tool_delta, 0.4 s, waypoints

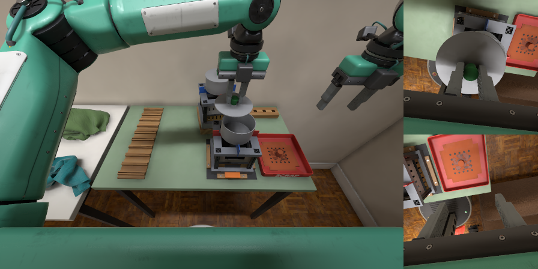R 372 259 320, 0 100 1, 100 0 -2, 75. L 95 263 354, -1 100 0, 100 1 -1, 22. Base. Head 0 50. Camera 572, 0 77 64, 100 0 0

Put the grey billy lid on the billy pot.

R501499501 L489528534499500500478 B500500500
